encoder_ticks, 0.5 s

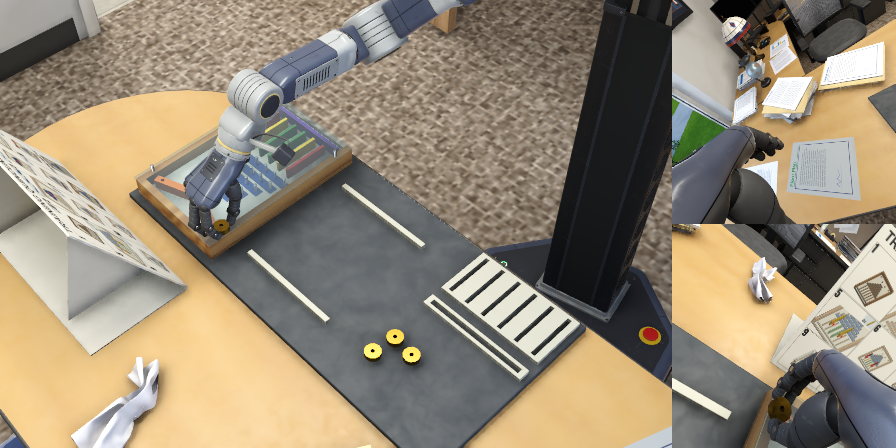R joints 75 45 -68 80 38 -61 6, 525 -455 70, 0 1 -100, 97 -23 0, 19, tips 14 29 124, 24 63 125, 6 64 125, -10 42 57, -22 41 52. L joints 74 82 -32 115 83 -115 29, 371 334 413, 0 0 -100, -100 0 0, 96, tips 15 12 123, 21 -106 124, 4 -106 125, -13 -107 122, -28 -104 102. Torso joints 554. Base. Camera 1179 297 1189, -52 -40 -76, -58 82 -4
2901,2563,1277,2953,2484,1353,2115,19,14,29,124,24,63,125,6,64,125,-10,42,57,-22,41,52,2886,2980,1682,3356,2994,735,2375,96,15,12,123,21,-106,124,4,-106,125,-13,-107,122,-28,-104,102,554,0,0,2048

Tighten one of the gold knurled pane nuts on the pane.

2651,2544,1388,2895,2055,1028,2888,5,17,45,119,23,55,123,6,55,122,-10,43,56,-21,41,52,2887,2978,1682,3358,2994,735,2375,96,15,12,123,21,-106,124,4,-106,125,-13,-107,122,-28,-104,102,554,0,0,2048
